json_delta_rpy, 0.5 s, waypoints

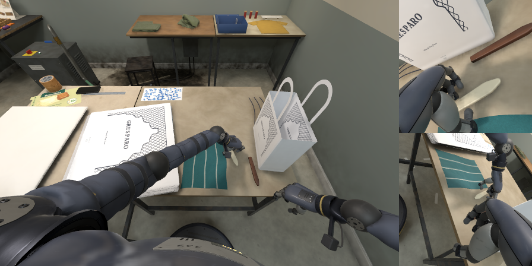R 312 -272 125, 0 0 -100, 59 81 0, 26, tips 15 18 124, 15 75 125, 6 44 74, -10 40 66, -21 39 60. L 565 -83 9, 0 0 -100, -44 90 0, 26, tips 16 -19 107, 16 -75 108, 6 -44 74, -10 -40 66, -22 -39 60. Base. Camera 123 14 742, 59 12 -80, 19 -98 0

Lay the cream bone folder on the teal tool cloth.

{"right": {"position": {"x": 0.0, "y": 0.1, "z": 0.0}, "thumb": {"thumb_x": -0.2, "thumb_y": 0.4, "thumb_z": 0.0}, "index": {"index_x": -0.1, "index_y": 0.0, "index_z": 0.0}, "middle": {"middle_x": 0.7, "middle_y": 0.1, "middle_z": -0.1}, "ring": {"ring_x": -0.1, "ring_y": -0.6, "ring_z": 0.4}, "little": {"little_x": 0.3, "little_y": -0.2, "little_z": 0.6}}, "left": {"position": {"x": 0.3, "y": 1.0, "z": -13.8}, "rotation": {"roll": -0.1, "pitch": -0.1, "yaw": 0.1}, "thumb": {"thumb_x": 0.2, "thumb_y": -0.1, "thumb_z": 0.4}, "index": {"index_x": -0.1, "index_y": -0.1, "index_z": 0.0}, "middle": {"middle_x": 0.0, "middle_y": 0.0, "middle_z": 0.7}, "ring": {"ring_x": -0.1, "ring_y": 0.0, "ring_z": 0.0}, "little": {"little_x": 0.2, "little_y": 0.0, "little_z": 0.1}}}
